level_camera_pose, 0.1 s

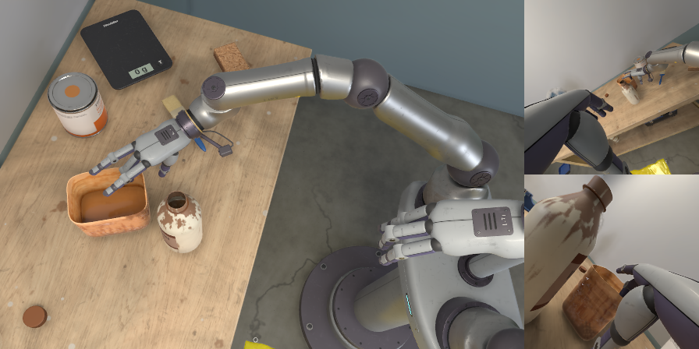R -170 938 400, -46 84 -27, -67 -53 -52, 102, tips 17 -12 136, 32 146 119, 5 66 139, -21 148 118. L 298 605 182, 0 100 0, 100 0 -7, 106, tips 17 12 136, 28 -115 137, 5 -116 138, -18 -116 134. Camera 1901, 9 91 41, 99 -10 0
R458734350454584473433447448102t500500500i500500500m500500500r500500500 L574651295500600500600500493106t500500500i500500500m500500500r500500500

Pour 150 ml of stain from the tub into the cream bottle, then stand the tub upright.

R458734355452584475431446452100m500495497
